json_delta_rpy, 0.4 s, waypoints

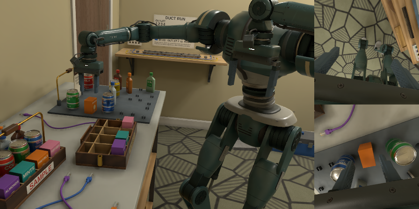R 479 -486 934, 1 1 -100, 59 -80 0, 52. L 321 145 1092, 0 0 -100, 0 -100 0, 110. Base. Camera 1029 528 1304, -64 -68 -35, -75 66 6

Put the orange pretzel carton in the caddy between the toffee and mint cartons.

{"right": {"position": {"x": -2.1, "y": 0.3, "z": -54.8}, "rotation": {"roll": -0.8, "pitch": 0.1, "yaw": 0.0}}, "left": {"position": {"x": 0.0, "y": -0.1, "z": 0.0}}}
